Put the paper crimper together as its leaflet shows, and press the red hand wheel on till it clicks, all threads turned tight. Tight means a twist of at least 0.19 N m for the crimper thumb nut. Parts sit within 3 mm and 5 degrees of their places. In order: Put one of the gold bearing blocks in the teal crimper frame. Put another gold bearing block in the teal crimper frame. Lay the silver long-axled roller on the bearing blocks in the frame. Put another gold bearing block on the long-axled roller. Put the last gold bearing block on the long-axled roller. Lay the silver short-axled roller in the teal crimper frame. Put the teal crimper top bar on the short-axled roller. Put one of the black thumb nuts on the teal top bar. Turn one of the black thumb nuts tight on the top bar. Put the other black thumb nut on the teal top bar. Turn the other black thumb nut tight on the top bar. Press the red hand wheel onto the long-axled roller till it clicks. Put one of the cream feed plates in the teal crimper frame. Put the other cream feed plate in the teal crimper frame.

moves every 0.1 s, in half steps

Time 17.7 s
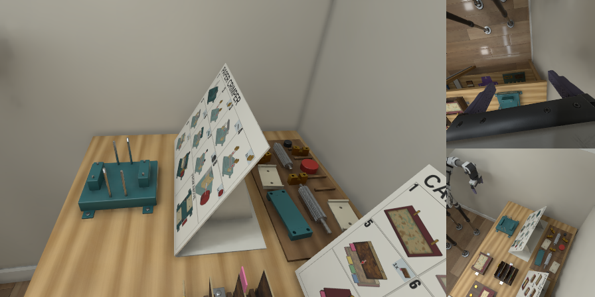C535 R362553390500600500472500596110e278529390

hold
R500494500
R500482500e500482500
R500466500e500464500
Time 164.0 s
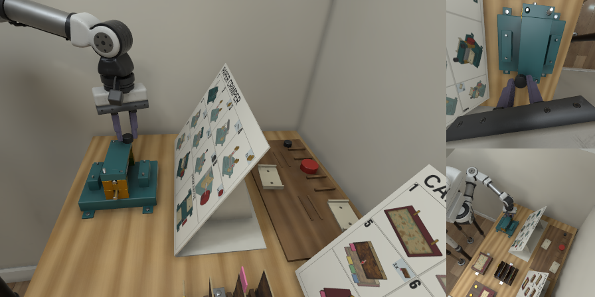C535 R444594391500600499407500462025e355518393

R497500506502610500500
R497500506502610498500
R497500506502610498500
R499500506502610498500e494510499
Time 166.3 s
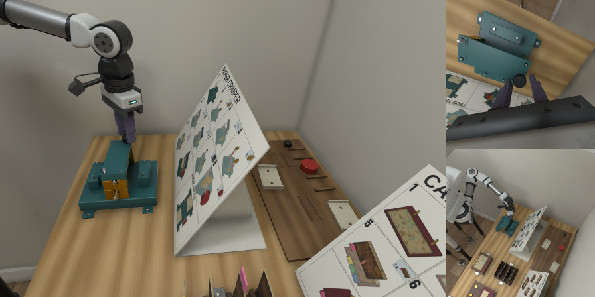C535 R444594392500600500424500565036e355520393

R500500500500394500500
R500500502500394500500
R500500500500394502500
R500500500500394502500
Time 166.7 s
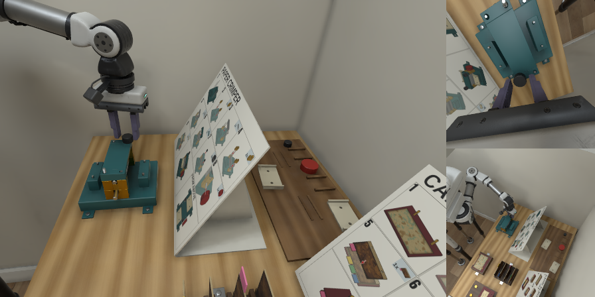C535 R444594392499600500400499495036e355518393

R500500498500394500500e500500500
R500500500500394500500
R500500500500394500500
R500500500500394500500
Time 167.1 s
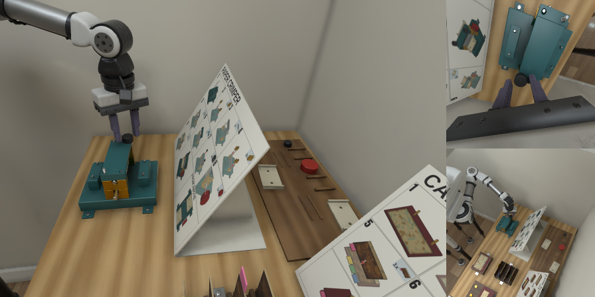C535 R444594392500600500430500428036e356517393

R500500500500392500500
R500500500500392500500
R500500500500394500500
R500500500500394500500
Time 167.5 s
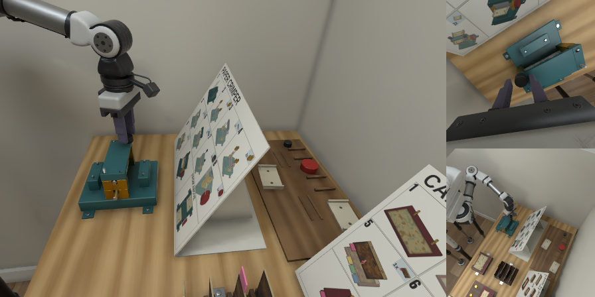C535 R444594392500600500499500400036e356514393

R500500500500394500500
R500500500500394500500
R500500500500396500500
R500500500500408500500
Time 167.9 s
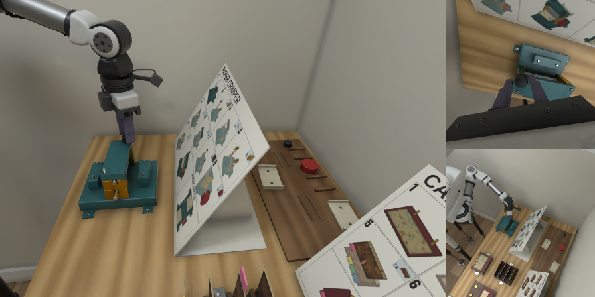C535 R444594392500600500567500425036e357511392

R500500500500426500478
R500500500500458500500
R500500500500490500500
R500500500500526500500
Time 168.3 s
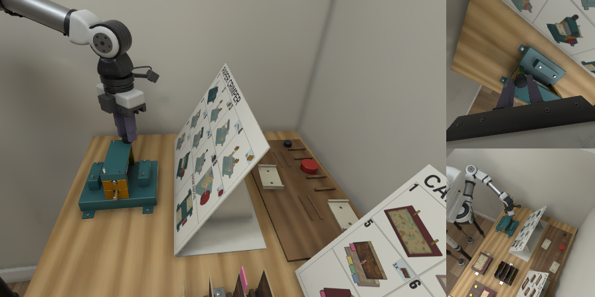C535 R444594392501600500582500442025e357510392

R498500502500554500500
R498500502500582500500
R498500502500602500500
R498500502500612500500
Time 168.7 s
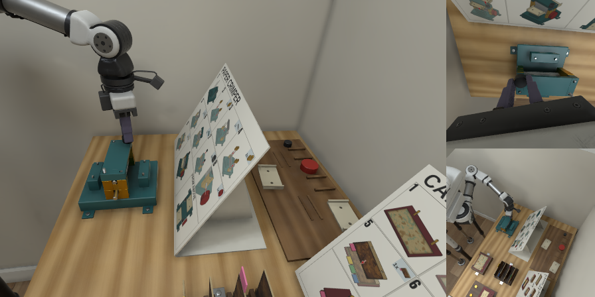C535 R444594392501600500535499406025e357512392

R498500502500614500500
R498500502500614500500e494518501
R498500502500614500500
R498500502500614500500
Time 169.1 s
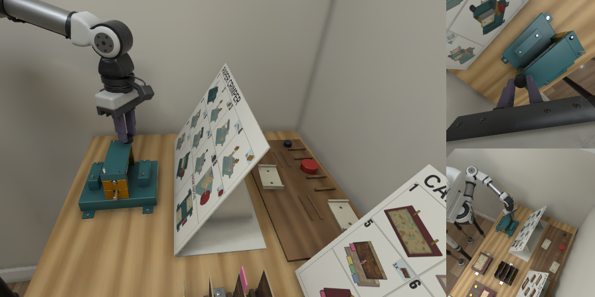C535 R444594391500600499458499409025e356515393

R498500504502614500500
R498500504502614498500
R498500504500614498500
R498500504502614498500
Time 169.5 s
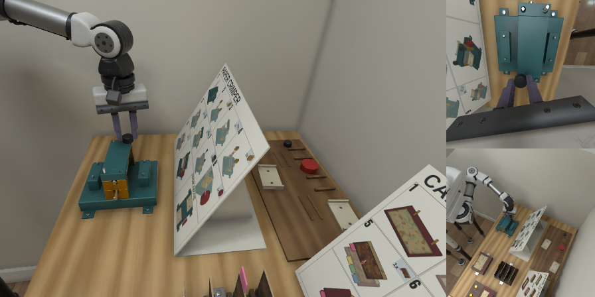C535 R444594391500600499406499467025e356517393

R498500504502614498500
R498500504502616498500
R498500504502612498500
R500500504502598498500e496512500
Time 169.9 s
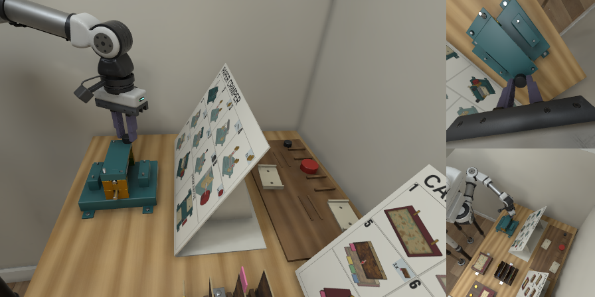C535 R444594392500600500409500542025e355519393

R498500504502580500500
R498500502500550502500
hold
hold
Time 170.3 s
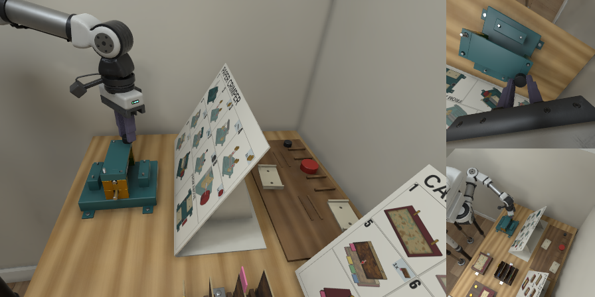C535 R444594392500600500425500566025e355520393

hold
R500500500500500500500
hold
hold
hold
R500500500500500500512
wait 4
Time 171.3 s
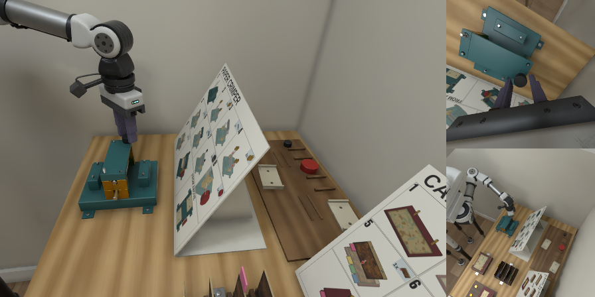C535 R444594392500600499425500566037e355520393

hold
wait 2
R500472502502502500500
R506440503
R528408501502498498500
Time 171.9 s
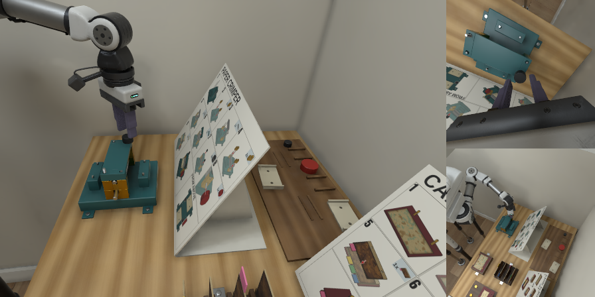C535 R444589392500600501425500566037e355517393

R554396500502494498500
R585402500504492497500
R607418501506490497500
R621430500509490495500
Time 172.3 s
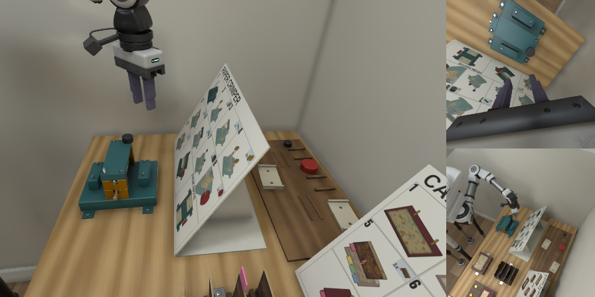C535 R460569392502600504422499562037e369507397

R627436501509488493500e621486531
R627440499509488493500e622494525
R627442501507488495500
R627440501509488495500e624494507
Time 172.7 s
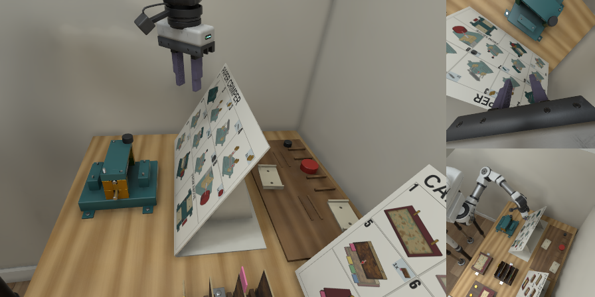C535 R486556392505599510417499555037e394503401

R629442499509488493500e625500499
R631458500509488493500e624494487
R635474502511488493500e626488475
R639492501511490495500e627496467
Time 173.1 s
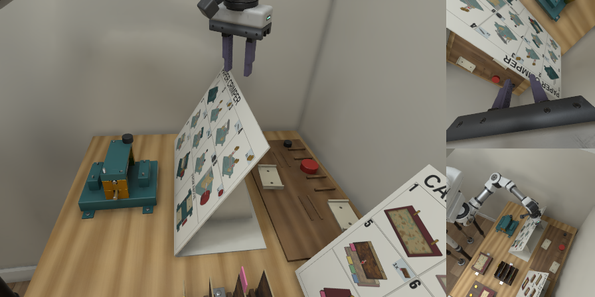C535 R513547392508598516412499548037e420502399

R641506501511490495500
R639518501511488495500
R637526502511488493500
R635526502511490493500
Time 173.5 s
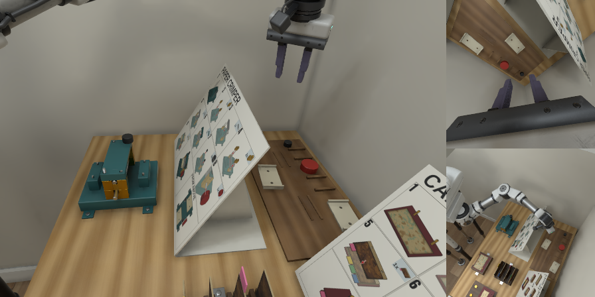C535 R541549392509597523409499540037e447504389

R627526503511490495500
R598520502508492497500
R568516502506494497500
R534508504
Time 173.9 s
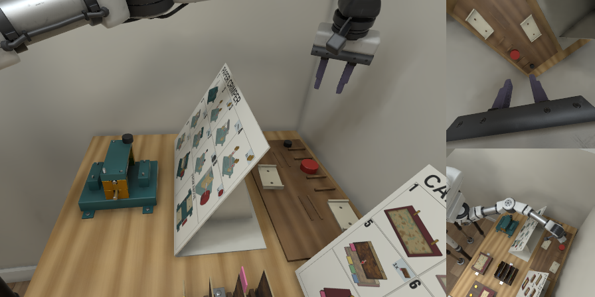C535 R562552392509596528406499535037e467509373

hold
R502502504
hold
hold
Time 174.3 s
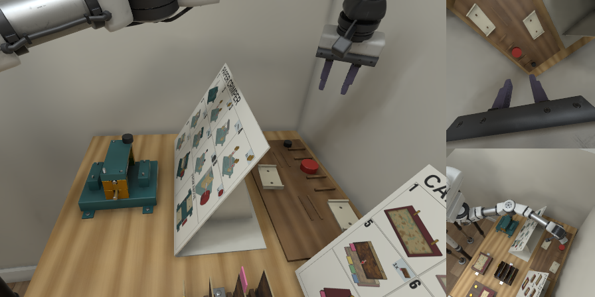C535 R564553392510595529406500535037e468510372

hold
hold
B500502500
B502508501
B504517502
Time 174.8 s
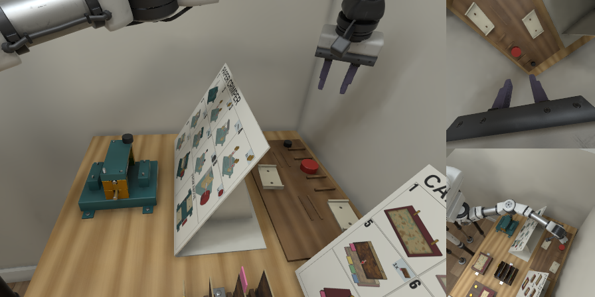C535 R563552394510595529406500534037e468510373

B506525503
B507532504
B508537504
B508539505
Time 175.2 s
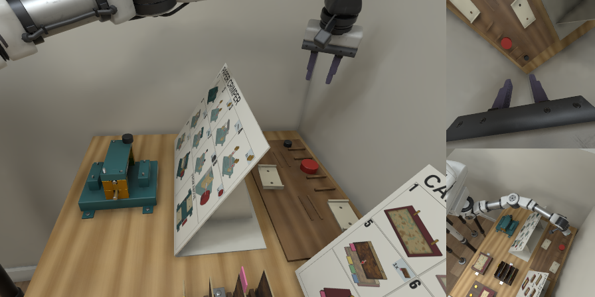C535 R560553410510595529406500533037e465510387

B508539505
B508536504
B507531503
B505524503
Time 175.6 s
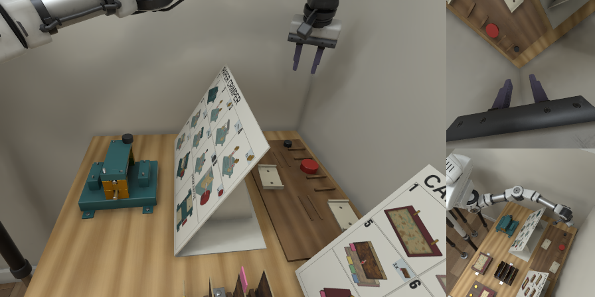C535 R556553427510595529405500532037e462510403

B503516502
B502508501
hold
R500500498
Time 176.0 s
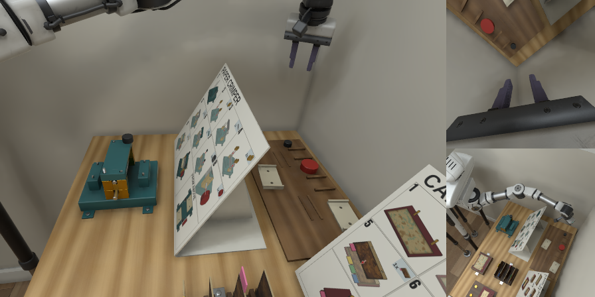C535 R555553431509595529405500532037e460510408

hold
hold
hold
hold
hold
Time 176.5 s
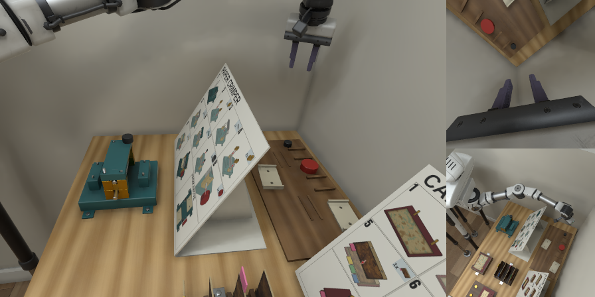C535 R555553431509595529405500532037e460510408

R500502500
R504518501
R510546499498500502500e509512493
R516578498e516520490
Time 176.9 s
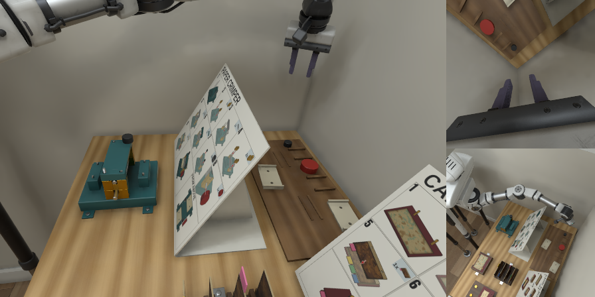C535 R556559431509596528405499532037e461511408

R520602499498502502500e522526485
R518622503498502502500e525532483
R515626506e527536482
R512620512500498498500e525538483
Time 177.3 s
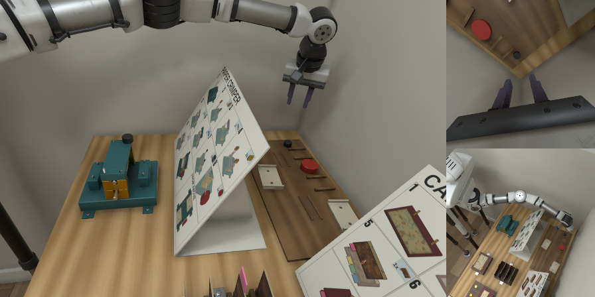C535 R560583432508596527405499533037e466518404

R510604514503498496500e521532483
R508584517e513528484
R504560513503500496500e512520490
R503534508502500498500
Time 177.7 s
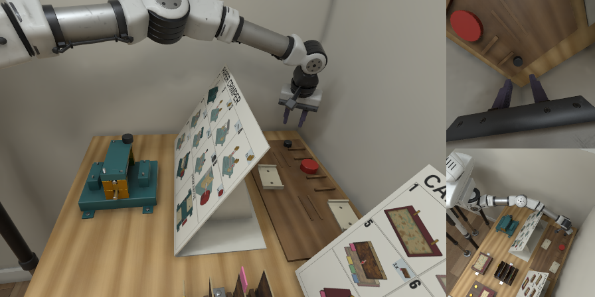C535 R562599435510595529405500532037e469524401

R502512502
hold
R500500502
hold
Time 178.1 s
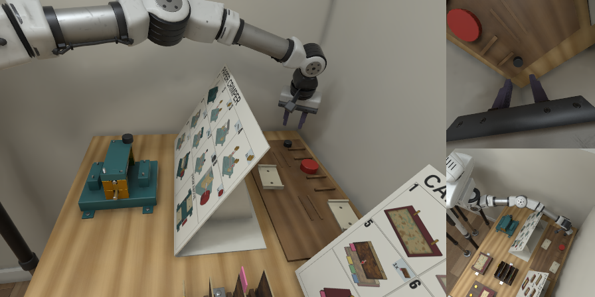C535 R562600435510595529405500532037e470525401

hold
Re501490494
Re504484488
Re507478481
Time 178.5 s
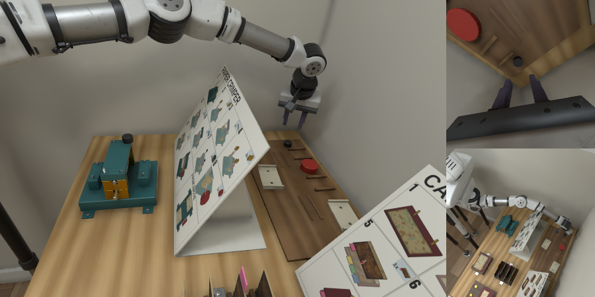C535 R562600435510595529405500532037e470523400

hold
R498500500e508484485
Re508488487
R500498500
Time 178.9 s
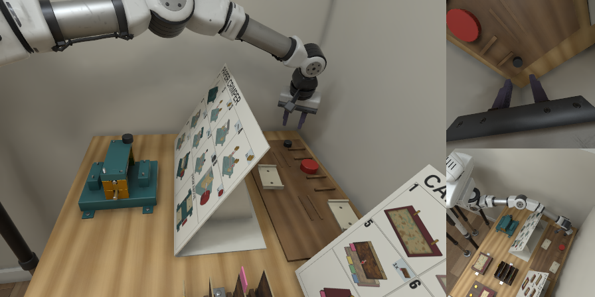C535 R562600435510595529405500532037e472520396

hold
hold
hold
R500524498
R502548498500498500500e503542505
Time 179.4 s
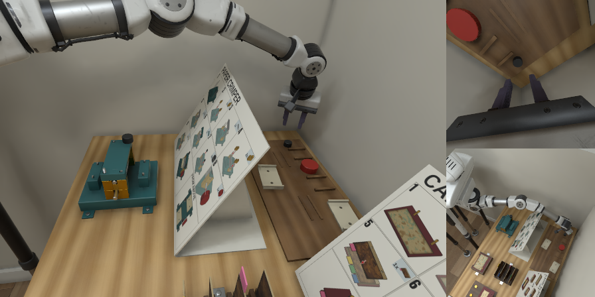C535 R562601435510595529405500532037e472521396

R503568496e505558505
R502572498500496500500e502566502
R502558500e502554500
R500540500
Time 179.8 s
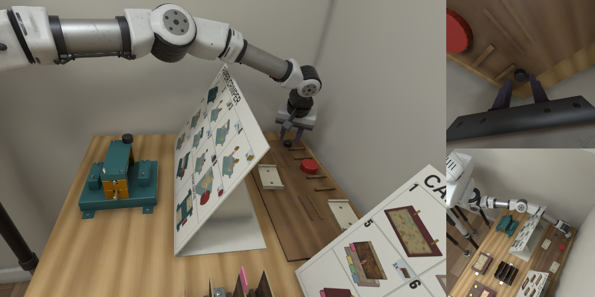C535 R562615434509595529405500530037e473534396

hold
R500508498
hold
R500500500500500500478
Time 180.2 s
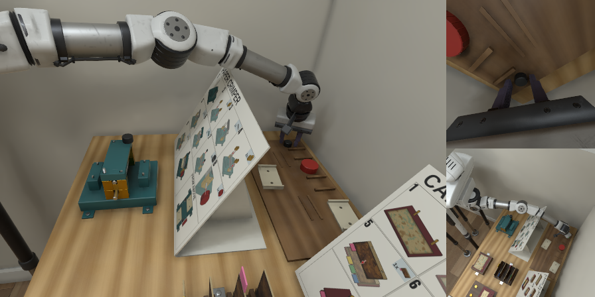C535 R562617435509595529405500530037e473536396

hold
hold
hold
R500502500
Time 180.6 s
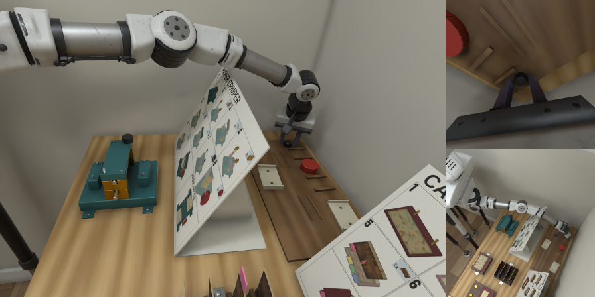C535 R562616435509595529405500530026e473535396

hold
hold
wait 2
R500476500e492484515
R500446500e483468522
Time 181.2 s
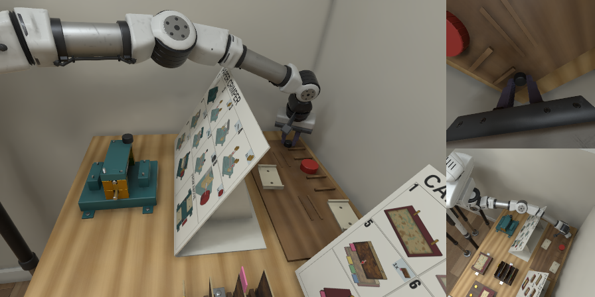C535 R562615434509595529405500530025e473535397

R498406500e475452533
R494386497500500500500e473438530
R490372497e472424524
R486368496
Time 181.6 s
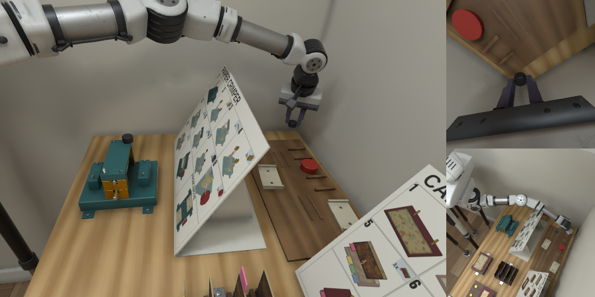C535 R561594434510595530405500530025e468522403

R484368496
R484370496
R484376496
R485386494e482454499
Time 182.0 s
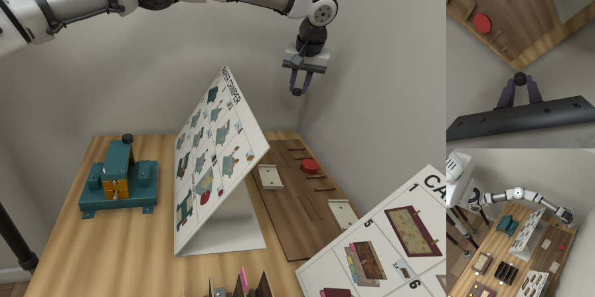C535 R558567433510595530405500530025e463507404

R488410496e488470498
R492440499e494480497
R498470500e497490495
hold
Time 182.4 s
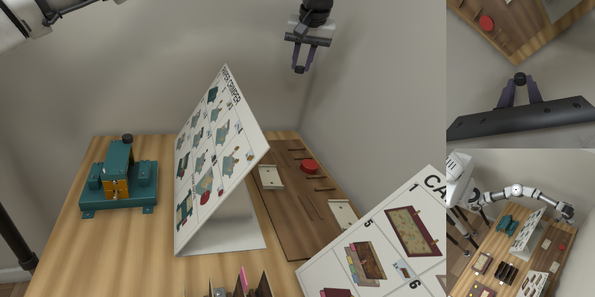C535 R556553432509595529405500530025e461502404

hold
hold
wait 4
R500500498
hold
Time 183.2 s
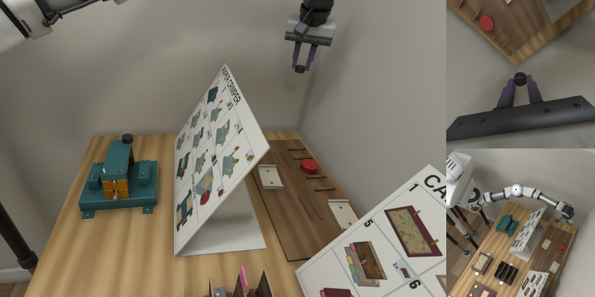C535 R556553432509595529405500530025e461503404

hold
hold
B500498500
B499494500
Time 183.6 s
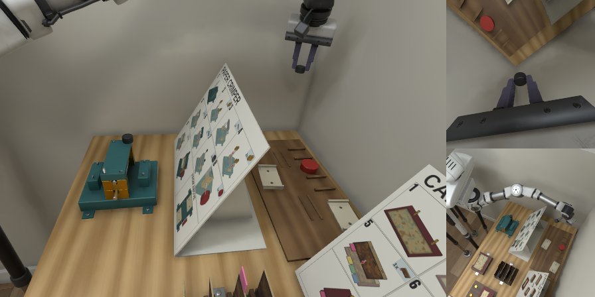C535 R556553432509595529405500530025e461503403

B497488500
R500500498 B495481500
B494474500
B493468500
